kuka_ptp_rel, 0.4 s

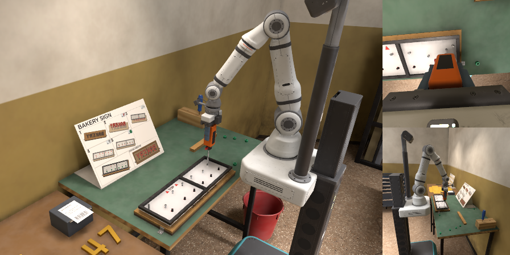R joints -23 11 139 0 30 21, 363 130 1015, -1 0 -100, 3 -100 0, 42. Torso joints 585. Base. Camera -340 1349 1762, 49 -74 -45, -82 -58 6

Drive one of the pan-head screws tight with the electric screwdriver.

PTP_REL {A1 -0.20, A2 -1.44, A3 -0.47, A4 -0.04, A5 1.97, A6 -3.07}
GRIP(31.8)
